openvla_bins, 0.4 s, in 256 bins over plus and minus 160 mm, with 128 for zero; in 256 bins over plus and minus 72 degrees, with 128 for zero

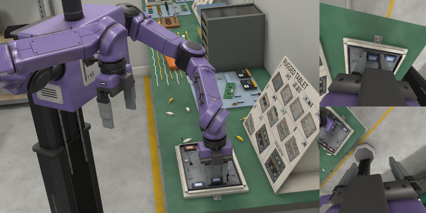R -103 18 1166, 8 88 46, -49 44 -75, 94. L 172 217 1374, 9 88 46, -99 11 -2, 37. Base. Camera 882, -8 -88 -46

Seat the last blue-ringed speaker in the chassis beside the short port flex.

128 128 128 128 128 128 255 129 132 131 128 128 128 89 128 128 128
